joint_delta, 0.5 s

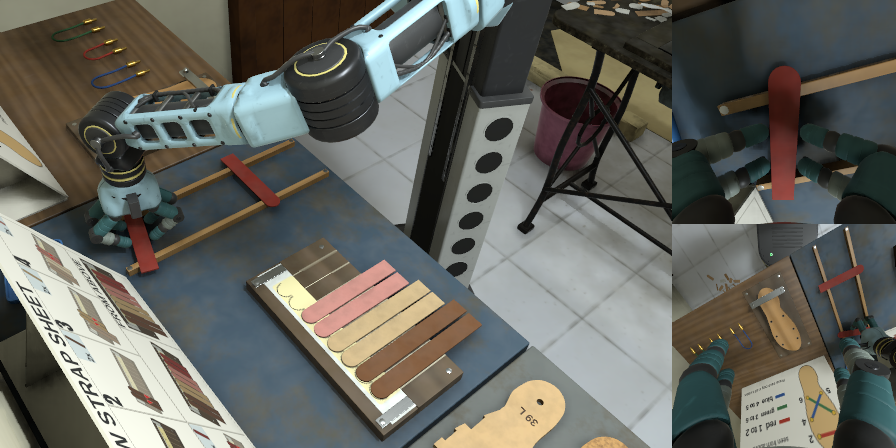R joints 111 16 -93 78 109 -97 -27, 490 -27 1149, 0 0 -100, 0 100 0, 112, tips 19 -66 131, 19 66 131, -19 66 131, -19 -66 131. L joints 73 35 -96 64 84 -69 41, 561 253 825, 0 0 -100, -98 -18 0, 26, tips 19 21 109, 19 -21 109, -19 -21 109, -19 21 109. Torso joints 740. Base. Camera 475 974 1590, -21 -66 -72, -97 24 6

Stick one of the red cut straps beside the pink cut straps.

L499498500498499502500489t500495500i500505500m500505500r500495500 B500500500
